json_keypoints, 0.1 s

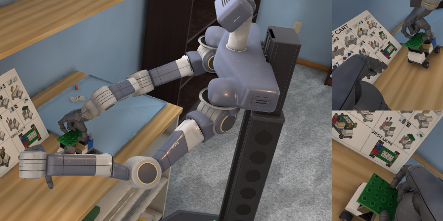R 555 81 111, 1 0 -100, 88 -47 1, 29, tips 16 18 106, 16 80 107, 7 45 63, -10 43 56, -22 42 51. L 583 337 170, -11 -34 -94, -50 83 -24, 96, tips 15 12 123, 21 -106 124, 4 -106 125, -13 -107 122, -28 -104 102. Base. Camera 258 1388 1098, -1 -85 -53, -99 -5 11
{"right": {"points": [553.7, 80.3, 231.0, 533.4, 92.1, 110.7, 577.1, 69.1, 111.2], "thumb": [15.7, 18.1, 106.3], "index": [16.2, 79.7, 107.1], "middle": [6.5, 45.4, 62.7], "ring": [-10.4, 42.8, 55.8], "little": [-21.9, 42.1, 51.0]}, "left": {"points": [595.9, 377.0, 282.0, 553.9, 385.1, 155.7, 611.5, 288.4, 183.6], "thumb": [15.1, 12.0, 123.1], "index": [21.1, -105.7, 124.2], "middle": [4.0, -106.2, 125.3], "ring": [-12.5, -106.9, 121.5], "little": [-28.1, -104.4, 102.2]}, "base": [0.0, 0.0, 0.000]}

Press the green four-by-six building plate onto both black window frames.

{"right": {"points": [554.8, 78.3, 229.9, 540.7, 86.0, 109.8, 570.9, 69.8, 110.1], "thumb": [17.6, 33.7, 102.8], "index": [18.8, 61.9, 102.4], "middle": [6.6, 44.6, 63.4], "ring": [-10.5, 43.0, 55.6], "little": [-22.1, 42.0, 51.5]}, "left": {"points": [596.6, 377.0, 282.0, 554.6, 385.1, 155.8, 612.2, 288.4, 183.7]}, "base": [0.1, 0.0, 0.000]}
